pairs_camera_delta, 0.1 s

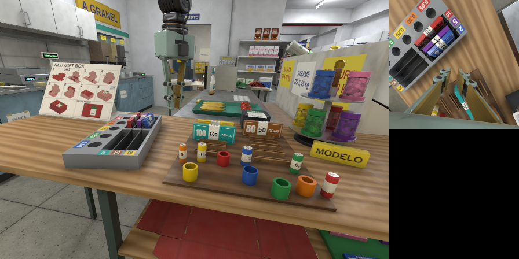R -79 -104 681, -5 94 34, 76 -19 62, 22. Camera 275, 4 -94 -34

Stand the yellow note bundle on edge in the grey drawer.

position x=+42 y=+3 z=-5 rotation rx=+0.5 ry=-9.0 rz=-4.1
